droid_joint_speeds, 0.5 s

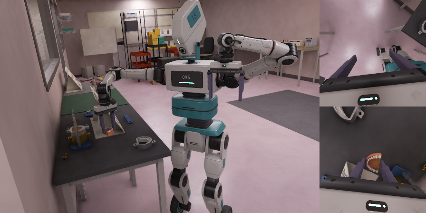R joints 104 71 -109 102 -87 83 -41, 436 -392 938, 1 0 -100, 95 -32 1, 55. L joints 152 61 -116 118 129 -104 55, 312 277 1173, 0 0 -100, 0 -100 0, 128. Torso joints 382. Base. Camera 1350 579 1498, -80 -51 -32, -52 85 -7

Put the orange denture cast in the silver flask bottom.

[0.30, -0.09, 0.09, -0.47, 0.16, 0.41, -0.13, 0.61, 0.00, 0.00, 0.00, 0.00, 0.00, 0.00, 0.00, 0.00, -0.001, 0.000, 0.000, 0.000]
